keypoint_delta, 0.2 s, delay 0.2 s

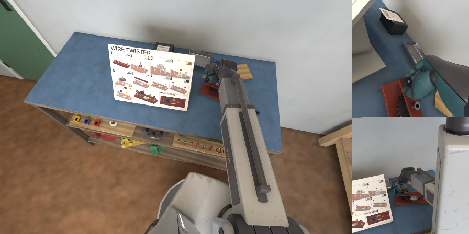R 180 743 615, 0 100 -1, -18 1 98, 21, tips 12 29 122, 24 65 123, 7 65 123, -8 30 73, -17 31 63. Base. Head 34 63. Camera 1663, 0 89 45, 100 0 0

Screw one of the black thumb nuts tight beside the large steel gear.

R499500499524501503479501500t501495500i500505500m500504500r500500500l500500501 B500500500
